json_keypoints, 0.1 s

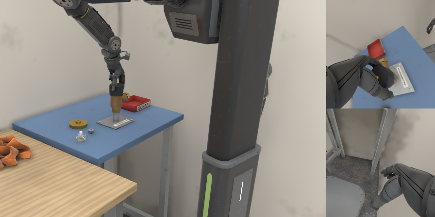R 106 -242 635, -7 36 -93, 98 -15 -13, 81, tips 13 -10 103, 18 89 104, 3 90 105, -11 90 102, -24 88 86. L 429 80 974, -15 24 -96, -48 83 28, 67, tips 13 1 104, 20 -79 106, 6 -79 105, -9 -34 55, -18 -33 48. Base. Camera -701 929 1402, 67 -66 -34, -69 -72 6
{"right": {"points": [115.2, -285.8, 746.3, 57.1, -235.0, 641.5, 155.7, -249.8, 628.0], "thumb": [12.6, -10.4, 103.3], "index": [17.7, 89.0, 104.3], "middle": [3.3, 89.6, 105.3], "ring": [-10.5, 89.9, 102.2], "little": [-23.6, 87.9, 85.7]}, "left": {"points": [446.6, 51.4, 1089.7, 408.0, 116.1, 986.6, 449.9, 43.6, 962.3], "thumb": [13.0, 0.5, 104.4], "index": [20.2, -79.3, 105.6], "middle": [5.6, -79.4, 105.1], "ring": [-8.6, -34.1, 55.1], "little": [-18.2, -33.0, 48.1]}, "base": [0.0, 0.0, 0.000]}

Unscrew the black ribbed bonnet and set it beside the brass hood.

{"right": {"points": [115.1, -286.1, 746.1, 57.2, -235.1, 641.3, 155.8, -249.9, 628.0]}, "left": {"points": [431.7, 47.5, 1091.2, 436.0, 120.6, 986.6, 431.1, 36.4, 964.0], "thumb": [12.9, 1.4, 104.4], "middle": [5.7, -79.0, 105.1], "ring": [-8.8, -33.9, 54.5], "little": [-18.0, -33.1, 48.8]}, "base": [-0.1, 0.0, 0.000]}
